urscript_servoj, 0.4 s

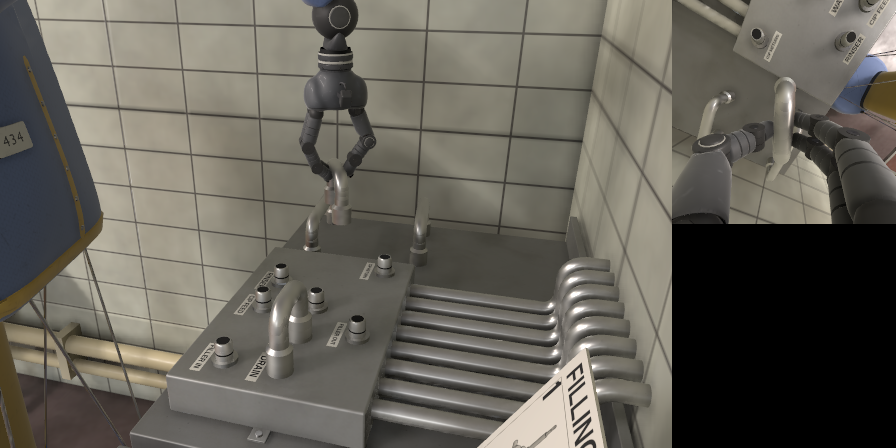R joints 129 2 -114 108 -56 30 3, 613 183 211, 1 1 -100, -97 -24 -1, 18, tips 0 -22 176, 15 19 178, -15 19 178. Torso joints 642. Camera 696 -840 550, -7 91 -40, 100 8 0
servoj([2.2510, 0.0307, -1.9838, 1.8780, -0.9859, 0.5202, 0.0510])
rq_move(225)
set_thumb([0.000, -0.022, 0.176])
set_index([0.015, 0.019, 0.178])
set_middle([-0.015, 0.019, 0.178])
set_torso([0.642])

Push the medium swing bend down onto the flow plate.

servoj([2.3096, 0.1867, -2.0339, 2.0758, -0.9487, 0.4814, -0.2110])
rq_move(249)
set_thumb([0.000, 0.008, 0.161])
set_index([0.015, -0.005, 0.167])
set_middle([-0.015, -0.005, 0.167])
